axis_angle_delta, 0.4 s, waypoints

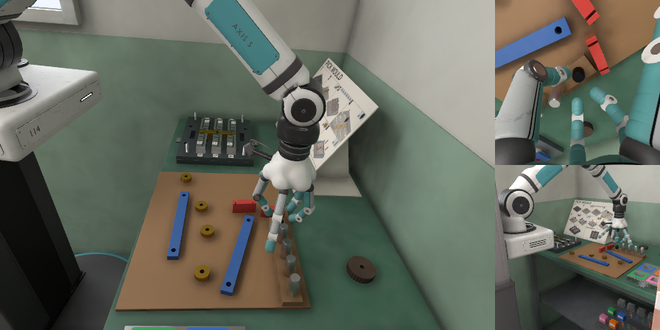R 667 -41 69, 0 0 -100, 99 11 0, 37, tips 0 -27 147, 113 -37 129, 16 21 146, -15 21 146, -113 -37 129. Base. Camera 601 -517 502, -3 83 -56, 99 9 8

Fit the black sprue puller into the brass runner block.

position: 0.0 0.1 -0.1; rotation: -0.06 0.13 -0.99 0.5; gripper: 3.7; thumb: 0.0 0.0 0.0; index: 0.0 0.0 0.0; middle: 0.0 0.0 0.0; ring: 0.0 0.0 0.0; little: 0.0 0.0 0.0
base: 0.0 0.0 0.0
